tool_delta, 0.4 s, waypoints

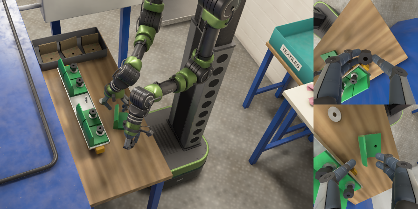R -26 1476 1115, 12 99 0, 99 -12 1, 46, tips 0 -32 145, 12 31 147, -12 31 147. L 47 1420 892, 1 100 0, -39 0 -92, 25, tips 0 22 145, 12 -19 146, -12 -20 145. Base. Camera 2438, 9 79 61, 99 -11 0

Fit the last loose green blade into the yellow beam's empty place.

R502492575500501499501t500499500i500500500m500500500 L500500500500500500485t500478492i500519492m500517493
